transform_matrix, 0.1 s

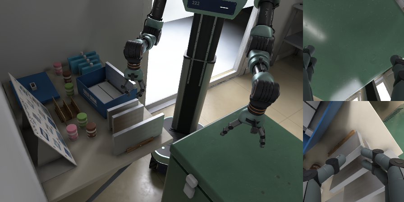R 485 -267 1025, 9 3 -100, -18 98 1, 26, tips 0 -22 145, 12 21 146, -12 21 146. L 657 239 1086, 0 0 -100, 0 -100 0, 126, tips 0 75 145, 12 -74 147, -12 -74 147. Base. Camera 1374 20 1806, -73 -16 -66, -27 96 7
right matrix: -0.980 -0.180 0.087 0.485 -0.178 0.984 0.028 -0.267 -0.091 0.012 -0.996 1.025; gripper: 0.026; thumb: 0.000 -0.022 0.145; index: 0.012 0.021 0.146; middle: -0.012 0.021 0.146
left matrix: 1.000 0.000 -0.002 0.657 0.000 -1.000 0.001 0.239 -0.002 -0.001 -1.000 1.086; gripper: 0.126; thumb: 0.000 0.075 0.145; index: 0.012 -0.074 0.147; middle: -0.012 -0.074 0.147
base: 0.000 0.000 0.000

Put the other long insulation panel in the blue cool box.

right matrix: -0.991 0.072 0.115 0.530 0.072 0.997 -0.006 -0.243 -0.115 0.002 -0.993 1.026
left matrix: 1.000 0.000 -0.002 0.657 0.000 -1.000 0.001 0.238 -0.002 -0.001 -1.000 1.086
